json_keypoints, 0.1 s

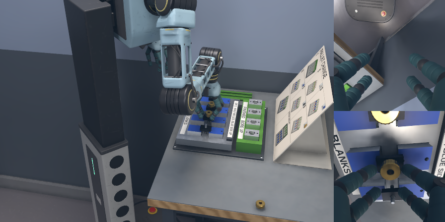R 241 -173 50, -10 -10 -99, 66 -75 1, 32, tips 18 -24 131, 19 24 131, -19 21 130, -19 -20 130. L 242 182 104, 0 0 -100, -8 100 0, 52, tips 19 34 131, 19 -34 131, -19 -34 131, -19 34 131. Base. Camera -548 -1219 922, 42 72 -55, 85 -52 -3
{"right": {"points": [252.4, -160.8, 168.8, 223.3, -153.0, 49.7, 257.9, -192.3, 50.2], "thumb": [18.2, -24.1, 131.0], "index": [18.6, 24.5, 131.5], "middle": [-18.6, 20.6, 129.8], "ring": [-18.6, -20.4, 129.9]}, "left": {"points": [242.2, 181.8, 224.2, 239.4, 217.6, 104.2, 244.7, 146.2, 104.2], "thumb": [18.7, 33.9, 131.4], "index": [18.6, -34.0, 131.0], "middle": [-18.6, -33.8, 131.1], "ring": [-18.6, 33.7, 131.0]}, "base": [0.0, 0.0, 0.000]}

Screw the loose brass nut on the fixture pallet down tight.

{"right": {"points": [253.6, -162.2, 168.5, 223.9, -173.2, 49.7, 276.5, -184.0, 49.7], "thumb": [18.2, -25.1, 131.0], "index": [18.6, 25.1, 131.4], "middle": [-18.6, 24.5, 131.1], "ring": [-18.6, -23.7, 131.0]}, "left": {"points": [242.3, 181.9, 224.1, 239.3, 217.6, 104.1, 244.7, 146.3, 104.1], "index": [18.6, -33.8, 131.0], "middle": [-18.6, -34.1, 131.2], "ring": [-18.6, 34.0, 131.0]}, "base": [-0.1, 0.0, 0.000]}
